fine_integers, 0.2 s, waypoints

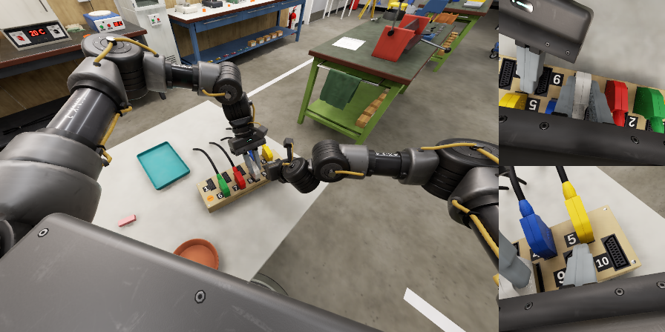R 542 69 57, 60 47 -65, 62 -79 0, 0. L 479 115 94, -34 -38 -86, -75 67 0, 19. Base. Head 17 52. Camera 117 22 574, 59 18 -78, 30 -95 0
54193,6914,5732,-24816,-8581,-11410,0,47919,11549,9406,10766,-24070,2981,1920,0,0,0,3015,9021

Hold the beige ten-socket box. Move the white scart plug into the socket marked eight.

54279,6708,3743,-25133,-8772,-10926,0,48259,11541,8638,10761,-24041,2959,0,0,-1,3,2992,9018
